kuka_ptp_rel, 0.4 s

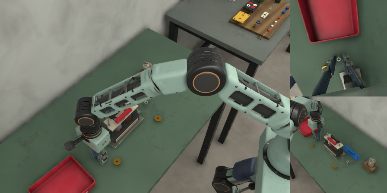R joints -4 55 13 71 -13 56 -49, 634 129 882, 0 0 -100, 93 -36 0, 26. Torso joints 374. Base. Camera 333 531 1841, 19 -59 -79, -95 -31 1

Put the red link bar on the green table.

PTP_REL {A1 0.74, A2 -4.50, A3 0.76, A4 -0.26, A5 0.75, A6 4.71, A7 -0.73}
